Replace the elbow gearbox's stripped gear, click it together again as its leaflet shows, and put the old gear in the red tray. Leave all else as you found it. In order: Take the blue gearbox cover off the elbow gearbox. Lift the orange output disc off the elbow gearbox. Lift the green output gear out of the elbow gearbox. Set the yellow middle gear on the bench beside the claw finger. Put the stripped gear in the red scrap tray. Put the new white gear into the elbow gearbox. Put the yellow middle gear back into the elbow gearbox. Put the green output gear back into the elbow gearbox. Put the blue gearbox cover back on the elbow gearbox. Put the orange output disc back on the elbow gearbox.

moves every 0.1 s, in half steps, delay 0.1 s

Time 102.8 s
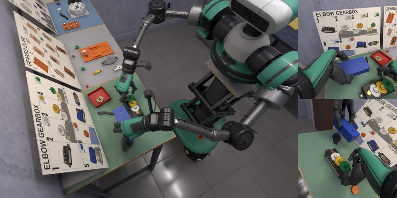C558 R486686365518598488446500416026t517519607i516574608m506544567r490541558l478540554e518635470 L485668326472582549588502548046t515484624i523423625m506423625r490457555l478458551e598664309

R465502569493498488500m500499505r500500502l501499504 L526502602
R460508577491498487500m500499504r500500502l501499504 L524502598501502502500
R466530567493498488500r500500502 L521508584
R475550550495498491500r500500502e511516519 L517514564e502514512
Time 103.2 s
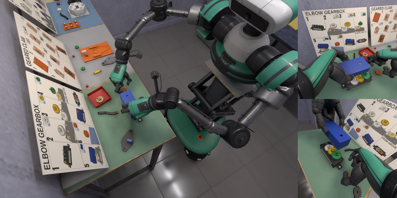C558 R479687379526595483447500415025t516519606i516574608m506543573r490541562l479539558e521637479 L490669347471582549588502548046t515484624i523423625m506423625r490457555l478458551e599670313

R486556528r500500502 L509530534
R494546510r500500502 L503540510t503461488i499520496m500519494
R501528502r500500502 L502540499t503466491i499517497m500517496
R500508500 L502530499m500517495
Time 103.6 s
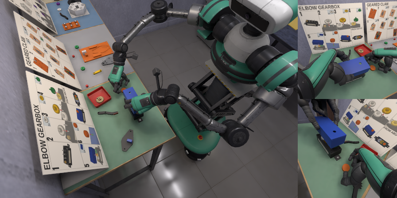C558 R476697384529594482448500414025t516519606i516574608m506543574r490541565l479539559e522641481 L492676354472582550588502547047t515484624i523423625m506423625r490457555l478458551e601674315

L503516501
hold
Lt503461488i499519496m499519494
Lt504457485i498522495m499521493
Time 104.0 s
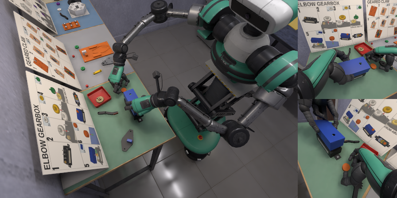C558 R476698384529594482448500415025t516519606i516574608m506543574r490541565l479539559e522641481 L492679354472582550588502547047t515484624i523423625m507423625r490457555l478458551e602675316

R500502500 Lt505453482i498524494m499523492
R500510500 L499498498500498500500
R501516502 L499500498
R501518502 L499504498500498500500
